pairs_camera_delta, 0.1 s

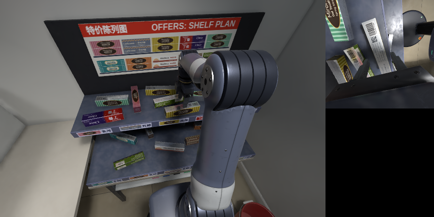R 104 -41 694, 0 70 72, 25 70 -67, 63. Base. Head -10 46. Camera 840, 0 -70 -72

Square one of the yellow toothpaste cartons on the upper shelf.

position x=-3 y=+22 z=+18 rotation rx=-0.1 ry=-0.4 rz=-0.5 | base forward=+0 left=+0 turn_left=+0.0
